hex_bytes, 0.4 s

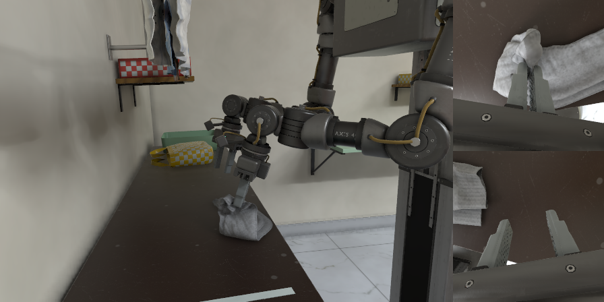R -24 270 1036, -26 97 -3, -65 -15 74, 44. L 20 281 743, -31 95 3, 28 6 96, 5. Base. Camera 1162, -1 20 98, 100 4 0

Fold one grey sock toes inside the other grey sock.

8008008008008008009957C49798E78CD7EF75CF4B800800800
